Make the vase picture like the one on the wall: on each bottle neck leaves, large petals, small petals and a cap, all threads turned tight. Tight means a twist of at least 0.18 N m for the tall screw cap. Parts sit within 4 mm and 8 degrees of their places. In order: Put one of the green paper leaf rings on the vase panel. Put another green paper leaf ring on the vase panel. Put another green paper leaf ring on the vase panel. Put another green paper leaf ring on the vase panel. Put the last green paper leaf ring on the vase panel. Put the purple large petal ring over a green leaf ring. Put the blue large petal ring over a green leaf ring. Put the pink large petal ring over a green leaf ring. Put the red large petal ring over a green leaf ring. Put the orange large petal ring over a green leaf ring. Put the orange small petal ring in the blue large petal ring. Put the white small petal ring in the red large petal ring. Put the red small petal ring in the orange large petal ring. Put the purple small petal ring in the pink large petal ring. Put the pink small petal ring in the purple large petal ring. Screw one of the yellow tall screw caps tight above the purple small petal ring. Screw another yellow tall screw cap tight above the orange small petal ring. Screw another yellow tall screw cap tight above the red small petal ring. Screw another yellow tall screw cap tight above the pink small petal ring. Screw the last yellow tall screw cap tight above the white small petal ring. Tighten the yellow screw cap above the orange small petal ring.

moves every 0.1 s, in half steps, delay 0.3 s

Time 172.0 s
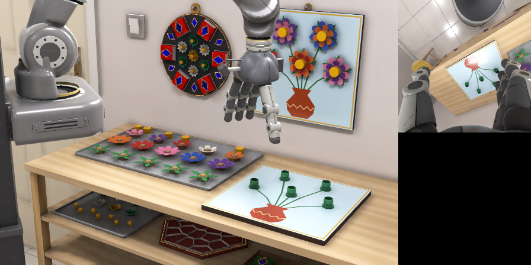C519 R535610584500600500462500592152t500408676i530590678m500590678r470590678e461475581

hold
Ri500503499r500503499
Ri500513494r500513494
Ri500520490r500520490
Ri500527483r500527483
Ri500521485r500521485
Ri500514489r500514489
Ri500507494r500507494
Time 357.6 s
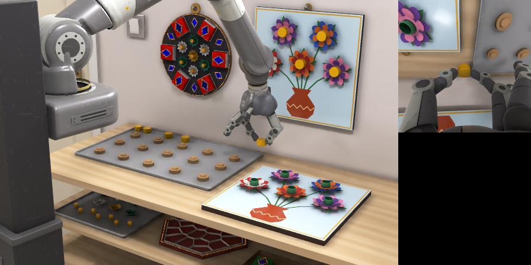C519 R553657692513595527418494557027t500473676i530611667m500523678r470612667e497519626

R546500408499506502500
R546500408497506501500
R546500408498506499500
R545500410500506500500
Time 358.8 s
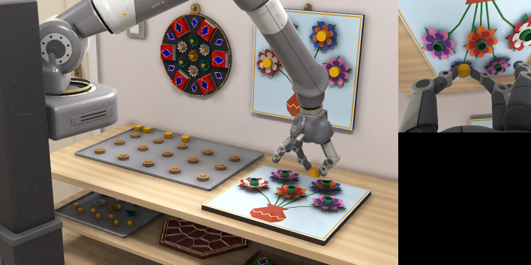C519 R584657629516596525427494568027t500473676i530611667m500523678r470612667e510520586

R510516476e507514492
R506514489500502500500e505512497
R503508497500502500500
hold
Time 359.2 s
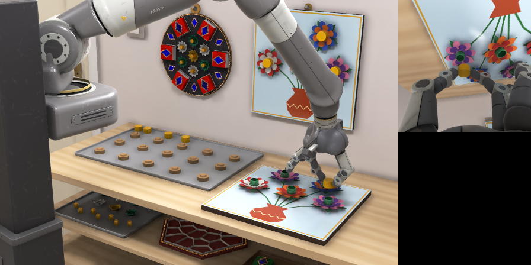C519 R590660617517596524431494572027t500473676i530611667m500523678r470612667e512523579

hold
hold
R496506499
R492512497
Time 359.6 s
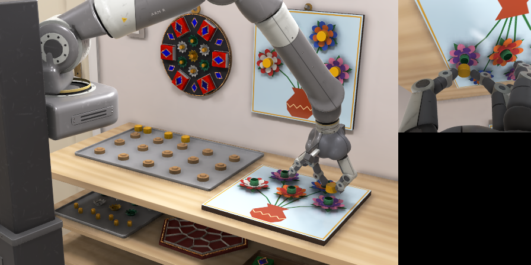C519 R591662615518596524431495573027t500473676i530611667m500523678r470612667e513525579

R493514496
R495512496
R497512497
R498512499
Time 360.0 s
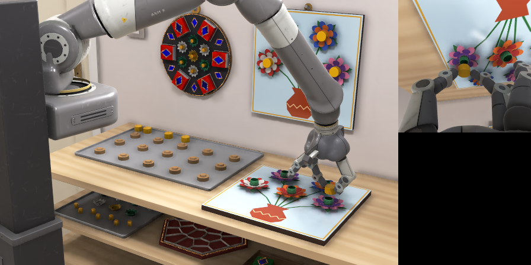C519 R591663615518596524431495573027t500473676i530611667m500523678r470612667e513525579

R500512500
R500510500
R500510500
R500510500
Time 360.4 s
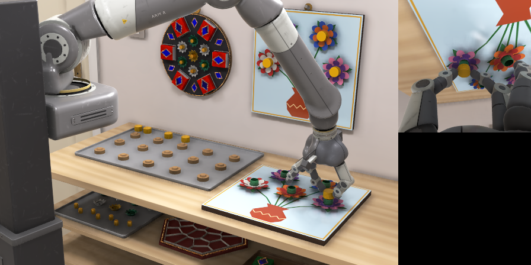C519 R590666614518596524431495573027t500473676i530611667m500523678r470612667e514527578

R499510502
R499508502499502502500
R499504502493510508500
R501502503487518515500
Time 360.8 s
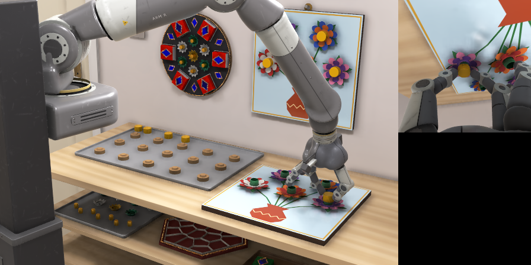C519 R590668614518596524431495573027t500473676i530611667m500523678r470612667e514529578

R503500503483520520500
R503500503484522522500
R503500503485522520500
R503500503487526519500
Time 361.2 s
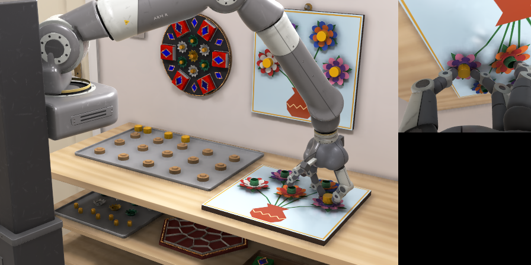C519 R590669614513597518437494578027t500473676i530611667m500523678r470612667e515530585

R501500503493544515500
R502500501496566505500
R500500500498584499500
R500500500500596500500
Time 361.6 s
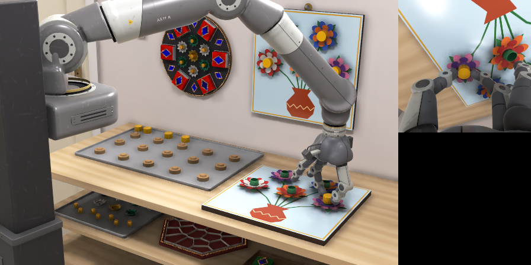C519 R590669615500600506454494588027t500473676i530611667m500523677r470612667e515537597

R500500500500600500500e489496540
R500500500500602500500
R500500500498602499500
R498500499498600499500
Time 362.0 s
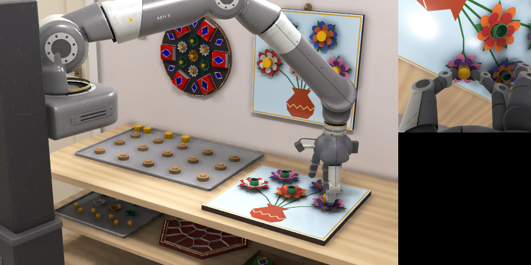C519 R590669615500600505514495599027t500472676i530611667m500523677r470612667e514538603

R501500498500600500500
R501500498500602500500
R498500499500602500500
R498500499500602500500
